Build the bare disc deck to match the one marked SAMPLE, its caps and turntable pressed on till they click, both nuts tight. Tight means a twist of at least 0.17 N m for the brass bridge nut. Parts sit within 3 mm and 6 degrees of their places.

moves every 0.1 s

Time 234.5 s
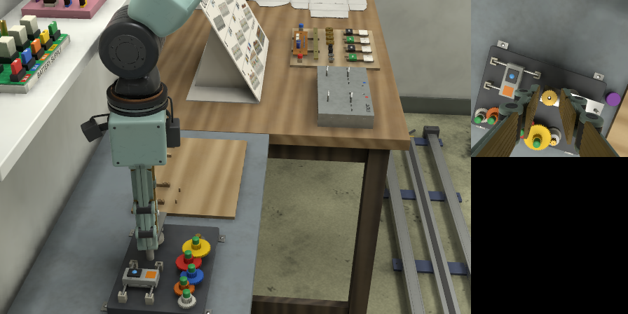C532 R464669464498600500485499599033e548500459

R500500500501459500500
R500499500500459500500
R500500500500459500500
R500500500501459500500
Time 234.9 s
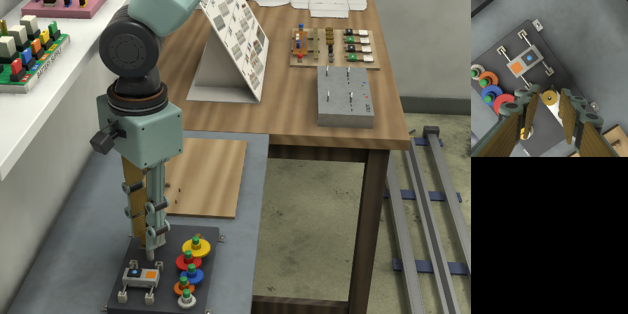C532 R464669464498600500430499572033e548500459

R500500500501459500500
R500500500501459500500
R500500500501459500500
R500500500501459500500
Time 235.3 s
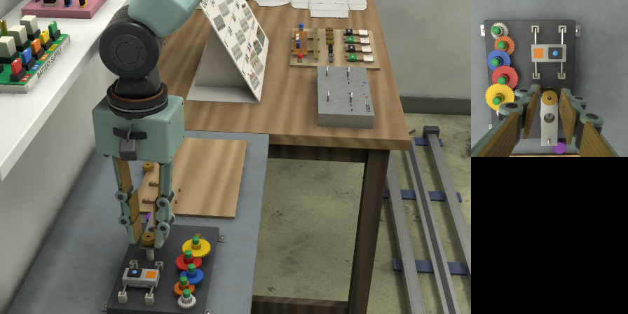C532 R464669464498600500403498525033e548500459

R500500500501459500500
R500500500501459500500
R500500500501459500500
R500500500501459500500
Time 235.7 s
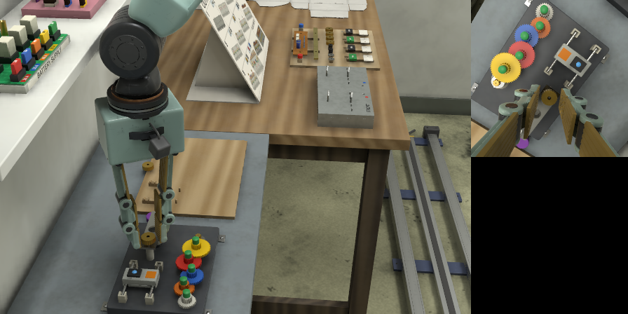C532 R464669464498600500407498463033e548500459

R500500500500459500500
R500500500500459499500
R500500500501462500500
R500500500501468500500
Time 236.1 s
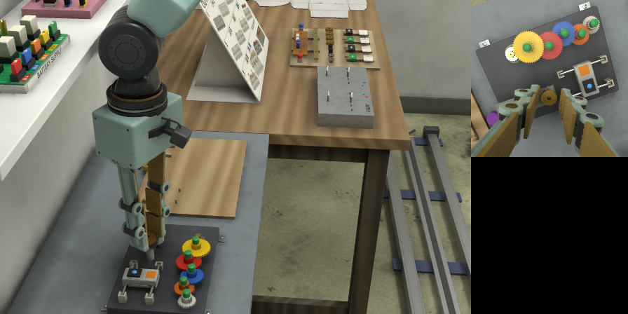C532 R464669464498600500450499413033e548500459

R500500500500481500480
R499500500500503500500
R500500500500522500500
R500499500499534500500
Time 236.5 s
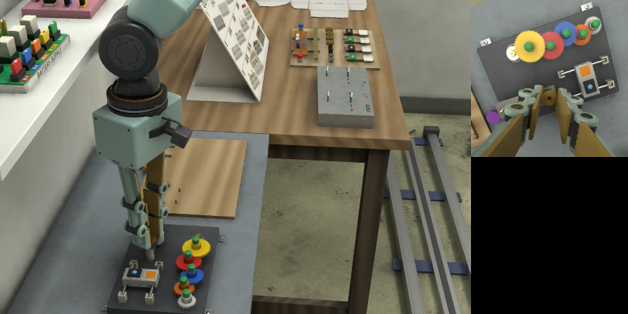C532 R464669464498600500446499416022e547500459

R500499500499540500500
R500499500499542500500
R500499499499542501500
R500499499499541501500
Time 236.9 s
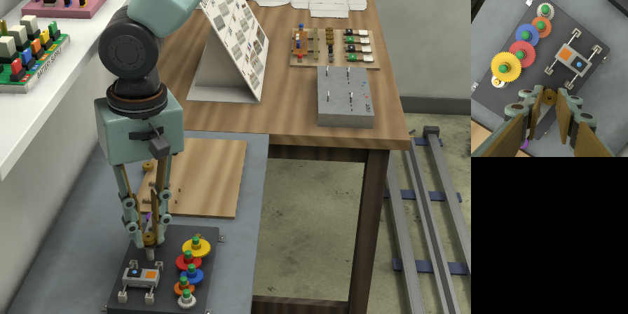C532 R464669465498600500407499463022e547500459

R500499499499541500500
R500499500499541500500
R500499500499541500500
R500499499499541500500
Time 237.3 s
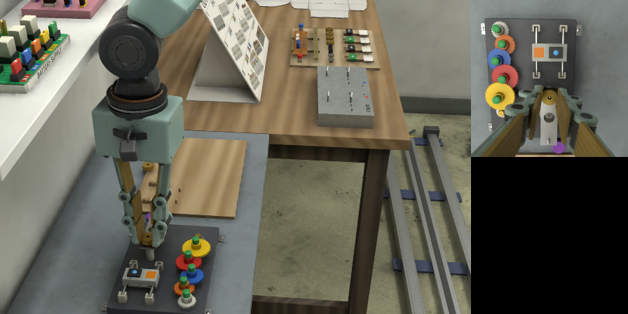C532 R464669465498600501403498523022e547500459

R500499499499541500500
R500499499499541501500
R500499500499541501500
R500499500499541500500
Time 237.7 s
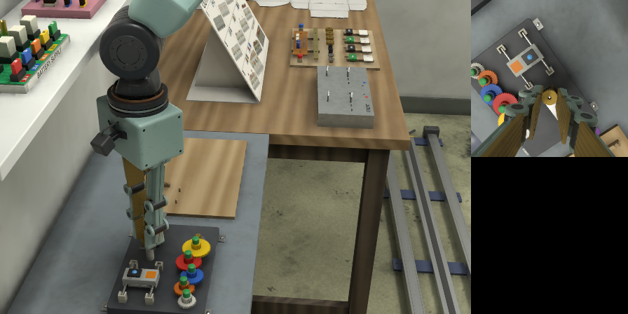C532 R464669464498600501441498581022e548500459

R499499500499541500500
R499499499499541500500
R500499499499541501500
R500499500498541501500
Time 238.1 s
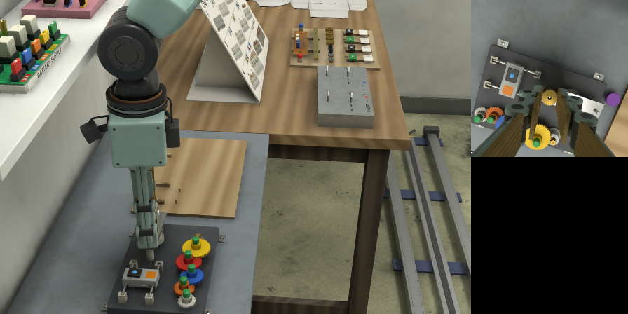C532 R464669464498600501499499600022e547500458

R500499500498541501500
R499499500499541500500
R499499500499541500500
R499499500499541500500
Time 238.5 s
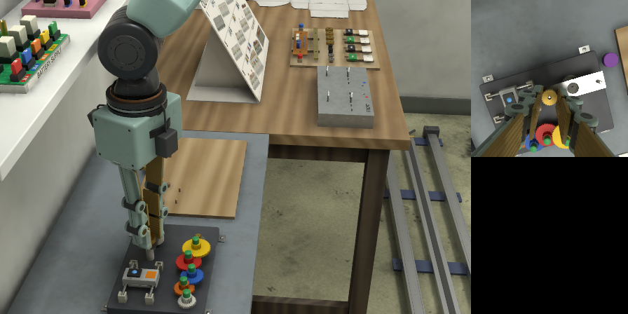C532 R464669464499600500558501581022e547500459

R500499500499541501500
R500499500499541501500
R500499500499541501500
R500499500499541500500
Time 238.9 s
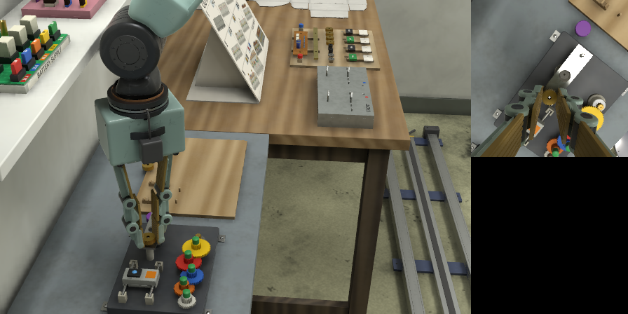C532 R464669464498600500595502532022e548500459

R500499500499541500500
R500499500499541500500
R500499500499541500500
R500499500499541500500
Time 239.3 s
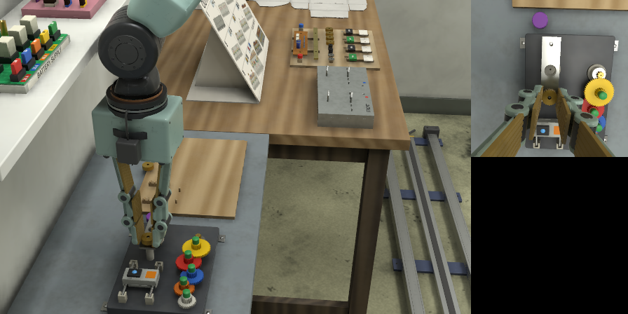C532 R464669464498600500596502471022e547500459

R500499500499541500500
R500499500499541500500
R500499500499541500500
R500499500499541500500
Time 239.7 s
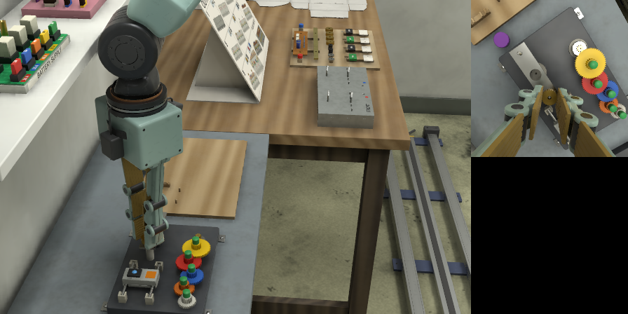C532 R464669464498600500567501425022e547500459

R500499500499537500500
R500499500499531500500
R500499500499521500500
R500499500500509500500
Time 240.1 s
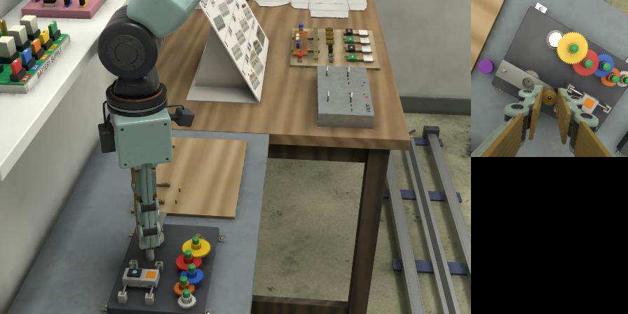C532 R464669464498600500525501403022e547500459

hold
hold
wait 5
R500498500500490500510
R500498500500478500500
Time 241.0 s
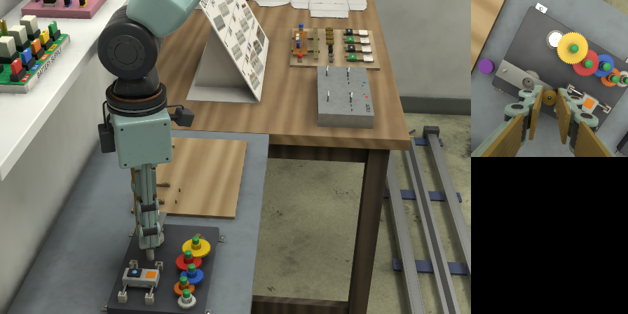C532 R464669464499600500530501405022e547500459

R500498500500468500500
R500499500501461500500
R500501500501459500500
R501501500501459500500
